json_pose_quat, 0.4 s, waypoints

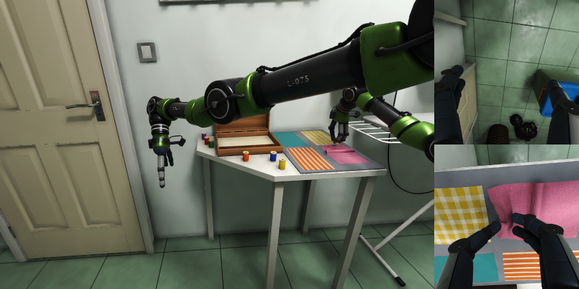R 711 -81 832, -1 0 -100, -100 0 1, 16, tips 0 -17 146, 12 16 147, -12 16 147. L 529 683 818, 0 0 -100, -100 0 0, 126, tips 0 75 145, 12 -74 147, -12 -74 147. Base. Camera -145 524 1200, 92 -5 -39, -7 -100 -4
{"right": {"position": [0.711, -0.081, 0.832], "rotation": [0.002, 0.708, -0.706, -0.002], "gripper": 0.016, "thumb": [0.000, -0.017, 0.146], "index": [0.012, 0.016, 0.147], "middle": [-0.012, 0.016, 0.147]}, "left": {"position": [0.529, 0.683, 0.818], "rotation": [0.002, 0.707, -0.707, 0.000], "gripper": 0.126, "thumb": [0.000, 0.075, 0.145], "index": [0.012, -0.074, 0.147], "middle": [-0.012, -0.074, 0.147]}, "base": [0.000, 0.000, 0.000]}

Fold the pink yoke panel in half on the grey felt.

{"right": {"position": [0.717, -0.080, 0.832], "gripper": 0.014, "thumb": [0.000, -0.015, 0.145], "index": [0.012, 0.014, 0.146], "middle": [-0.012, 0.015, 0.146]}}
